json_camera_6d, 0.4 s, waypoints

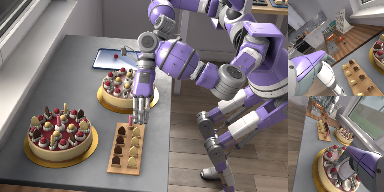R 18 -91 1591, -4 81 59, -69 40 -60, 5, tips 15 33 124, 15 62 125, 6 44 70, -10 41 62. L -17 44 1247, -4 81 59, 8 -59 80, 96, tips 15 12 123, 21 -106 124, 4 -106 125, -13 -107 122. Base. Camera 1756, 4 -81 -59
{"right": {"position": [0.018, -0.091, 1.591], "rotation": [0.718, 0.436, -0.542, -0.695, 0.402, -0.597], "gripper": 0.005, "thumb": [0.015, 0.033, 0.124], "index": [0.015, 0.062, 0.125], "middle": [0.006, 0.044, 0.070], "ring": [-0.010, 0.041, 0.062]}, "left": {"position": [-0.017, 0.044, 1.247], "rotation": [-0.996, -0.076, 0.044, 0.081, -0.588, 0.805], "gripper": 0.096, "thumb": [0.015, 0.012, 0.123], "index": [0.021, -0.106, 0.124], "middle": [0.004, -0.106, 0.125], "ring": [-0.013, -0.107, 0.122]}, "base": [0.000, 0.000, 0.000]}

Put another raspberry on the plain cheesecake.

{"right": {"position": [0.018, -0.089, 1.592], "rotation": [0.718, 0.436, -0.542, -0.694, 0.401, -0.597], "gripper": 0.005, "thumb": [0.014, 0.032, 0.124], "index": [0.015, 0.062, 0.125], "middle": [0.006, 0.043, 0.070], "ring": [-0.010, 0.040, 0.063]}, "left": {"position": [-0.017, 0.044, 1.247], "rotation": [-0.996, -0.076, 0.044, 0.081, -0.588, 0.805], "gripper": 0.096, "thumb": [0.015, 0.012, 0.123], "index": [0.021, -0.106, 0.124], "middle": [0.004, -0.106, 0.125], "ring": [-0.013, -0.107, 0.122]}, "base": [0.000, 0.000, 0.000]}
